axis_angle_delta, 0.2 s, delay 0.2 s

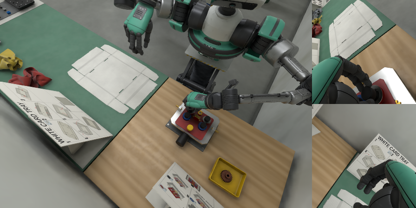R 468 -179 359, 0 0 -100, 100 -1 0, 23, tips 15 28 124, 24 66 126, 6 66 125, -10 40 66, -21 39 60. L 449 75 122, 0 1 -100, 9 100 1, 19, tips 15 -28 125, 24 -61 126, 6 -62 125, -10 -43 56, -22 -41 51. Base. Camera 842 97 766, -43 -24 -87, -53 85 3

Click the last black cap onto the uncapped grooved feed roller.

right position: 0.0 0.0 0.0; thumb: 0.0 0.0 0.0; index: 0.0 0.1 0.0; middle: 0.0 0.0 0.0; little: 0.0 -0.1 0.0
left position: -0.2 -0.1 -1.2; gripper: 0.3; thumb: 0.3 -2.4 -0.8; index: -0.3 1.4 -0.5; middle: 0.0 1.0 -0.4; ring: 0.0 0.0 0.1; little: 0.0 0.0 0.1
base: 0.0 0.0 0.0
